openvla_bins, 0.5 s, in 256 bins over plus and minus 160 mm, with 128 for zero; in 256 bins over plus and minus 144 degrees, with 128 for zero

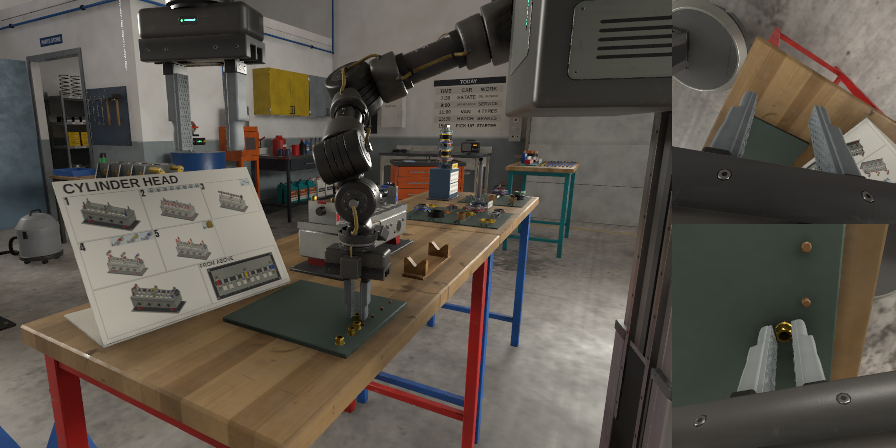R 39 161 806, 0 98 21, 93 8 -36, 15. L -129 -87 445, 0 98 20, -97 -5 23, 48. Base. Camera 343, 0 -98 -21

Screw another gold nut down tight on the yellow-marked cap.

129 116 129 128 126 127 1 128 128 128 128 128 128 110 128 128 128
